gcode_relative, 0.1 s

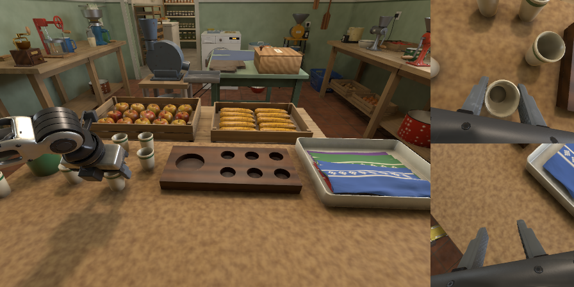R 376 -265 934, 12 40 -91, 95 -30 0, 46. L 445 366 820, 48 10 -87, 21 -98 0, 43. Base. Head 15 33. Camera 126 23 1168, 81 22 -54, 26 -97 0

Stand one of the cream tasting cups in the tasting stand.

T2 G91 G1 X0.2 Y-0.5 Z9.1 A0.0 B0.0 C0.0 S39.6
